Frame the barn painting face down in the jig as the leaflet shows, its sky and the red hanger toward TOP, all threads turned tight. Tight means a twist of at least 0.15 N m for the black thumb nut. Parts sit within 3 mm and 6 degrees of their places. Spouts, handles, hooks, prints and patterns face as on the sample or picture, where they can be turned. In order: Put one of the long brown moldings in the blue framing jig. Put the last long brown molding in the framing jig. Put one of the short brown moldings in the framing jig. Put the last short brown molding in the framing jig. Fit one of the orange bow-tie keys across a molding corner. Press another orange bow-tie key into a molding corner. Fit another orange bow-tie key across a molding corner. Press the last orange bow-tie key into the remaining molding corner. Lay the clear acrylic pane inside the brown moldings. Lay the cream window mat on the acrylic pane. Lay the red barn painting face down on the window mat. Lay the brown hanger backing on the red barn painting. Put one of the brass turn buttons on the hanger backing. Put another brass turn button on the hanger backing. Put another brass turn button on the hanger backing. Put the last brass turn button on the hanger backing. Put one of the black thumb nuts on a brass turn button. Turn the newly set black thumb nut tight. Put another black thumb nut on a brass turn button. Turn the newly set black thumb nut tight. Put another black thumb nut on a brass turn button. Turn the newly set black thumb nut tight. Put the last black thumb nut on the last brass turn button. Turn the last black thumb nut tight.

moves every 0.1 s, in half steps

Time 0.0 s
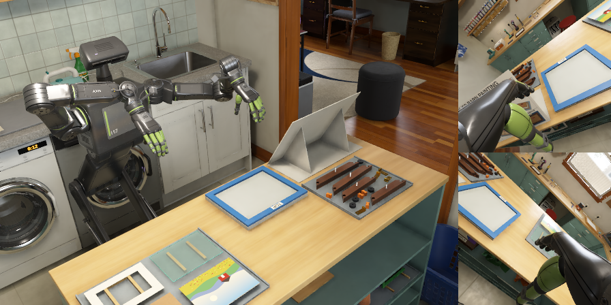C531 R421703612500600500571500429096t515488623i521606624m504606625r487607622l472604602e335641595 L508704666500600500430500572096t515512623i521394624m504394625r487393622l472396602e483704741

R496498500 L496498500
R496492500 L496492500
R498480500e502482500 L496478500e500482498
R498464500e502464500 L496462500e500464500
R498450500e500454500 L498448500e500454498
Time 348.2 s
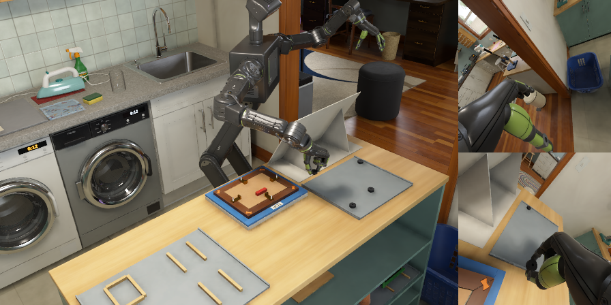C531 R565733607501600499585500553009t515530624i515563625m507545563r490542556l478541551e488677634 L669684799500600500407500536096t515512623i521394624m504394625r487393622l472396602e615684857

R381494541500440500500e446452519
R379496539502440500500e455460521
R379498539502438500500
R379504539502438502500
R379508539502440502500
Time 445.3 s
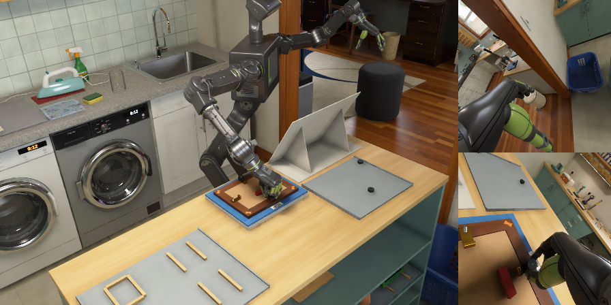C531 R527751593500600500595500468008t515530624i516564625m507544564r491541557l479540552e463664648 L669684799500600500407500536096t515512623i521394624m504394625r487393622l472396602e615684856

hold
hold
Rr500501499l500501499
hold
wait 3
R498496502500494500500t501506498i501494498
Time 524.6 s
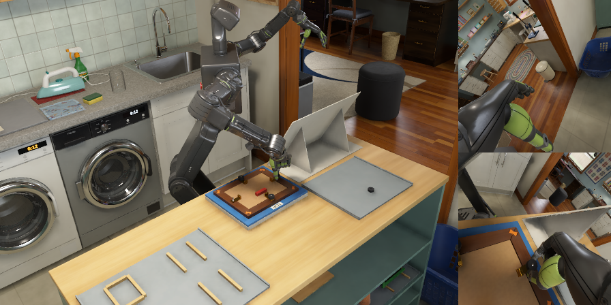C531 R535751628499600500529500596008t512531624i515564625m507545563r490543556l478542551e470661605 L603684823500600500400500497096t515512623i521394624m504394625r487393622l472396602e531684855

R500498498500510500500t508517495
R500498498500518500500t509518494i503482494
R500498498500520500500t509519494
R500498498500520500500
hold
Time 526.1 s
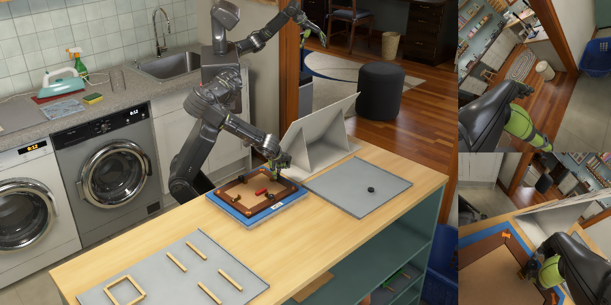C531 R535751628499600501550500587008t513531624i515564625m507545563r490543556l478542551e467659606 L603684823500600500400500497096t515512623i521394624m504394625r487393622l472396602e531684855

R500498500498452498500t499499500i500501500
R500496500500460500500t498497500i499503500
R500478500500478500500t498495500i500505500
R504458498500496500500t500493500i500506500m500499505r500498504l501498504
R534450487500514500500t501495500i500504500m500498507r500499504l500499503
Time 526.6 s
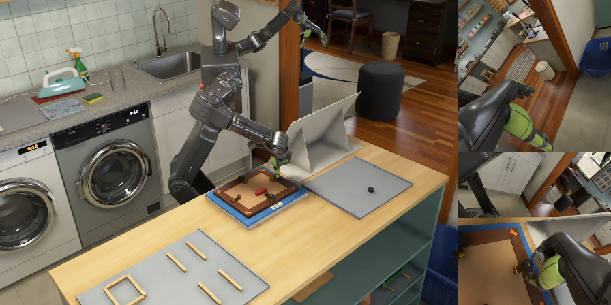C531 R536746627501600500520500598016t513525624i515569626m507544564r490542557l478541551e470661605 L603684822500600500400500497096t515512623i521394624m504394625r487393622l472396602e531684855

R567456472500528500500m500498508r500498507l501498506
R593468462500534500500t501499500m500500506l500499503
R603480457500536500500r500500503l500500503
R605488457500536500500r500500502l500500502
R605490461500538500500i500499500m500500502r500500502l501499502
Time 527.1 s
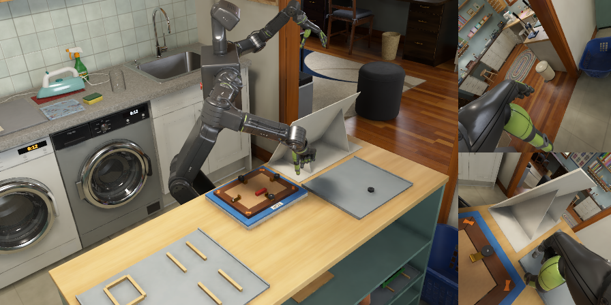C531 R560739618500600500548500588020t515523624i515571626m507543573r490541564l478540557e481667601 L603684823500600500400500497096t515512623i521394624m504394625r487393622l472396602e531684855

R607492467500540498500l501500502
R609496471498540498500r500500502l500500501
R611500477498542498500l500500501
R612504481498542498500
R612506487498542498500
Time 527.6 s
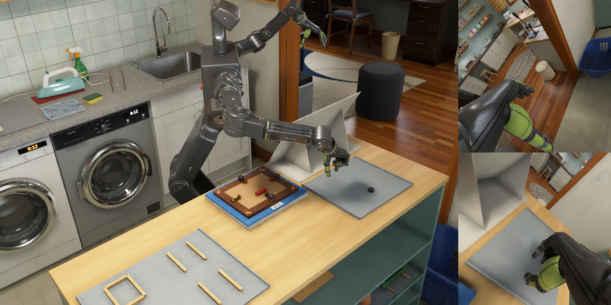C531 R590739610500600500577500564019t515523624i515571626m507543574r490541566l479539560e500678601 L603684823500600500400500497096t515512623i521394624m504394625r487393622l472396602e531684855

R612508491498544500500
R614510493498544500500
R612514493498542498500
R596532495498538498500e583524534
R576548496496530498500e571520534
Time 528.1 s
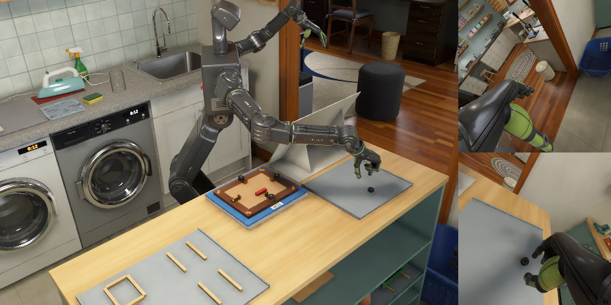C531 R619744608499600501595500530019t515523624i515571626m507543574r490541566l479539560e523688608 L603684823500600500400500497096t515512623i521394624m504394625r487393622l472396602e531685855

R542550497496516498500e545524527
R512544500498506498500
R498526498
hold
hold
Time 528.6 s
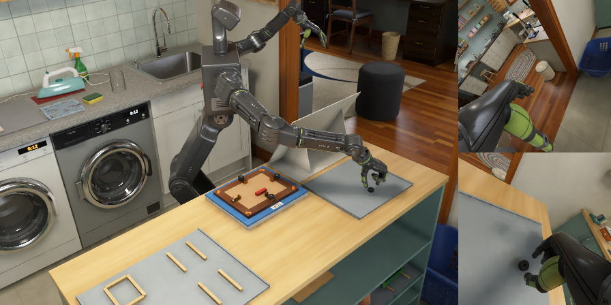C531 R625753607500600500597500523019t515523624i515571626m507543574r490541566l479539560e528692611 L603684823500600500400500497096t515512623i521394624m504394625r487393622l472396602e530684855

hold
hold
hold
R496512508
R496526512
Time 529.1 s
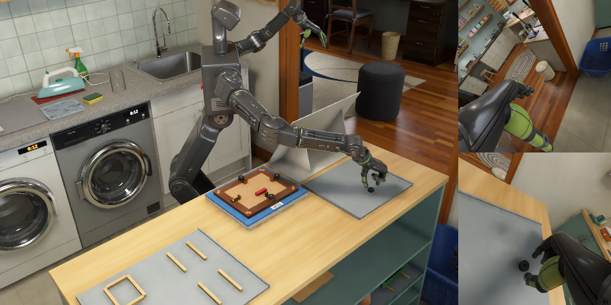C531 R625754608500600500597500523019t515523624i515571626m507543574r490541566l479539560e528692611 L603684823500600500400500497096t515512623i521394624m504394625r487393622l472396602e531684855

R496532510
R498526504
R496514500
R498502500
hold
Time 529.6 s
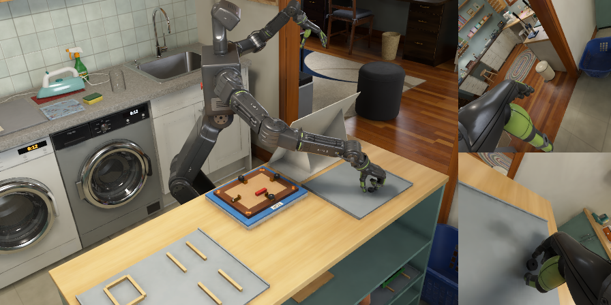C531 R625760609500600500597500523019t515523624i515571626m507543574r490541566l479539560e529695612 L603684823500600500400500497096t515512623i521394624m504394625r487393622l472396602e531684855

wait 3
Rt501505500i500494500
hold
Rt500505500i500494500
Rt500504500i500494500
Rt500499500i500498500
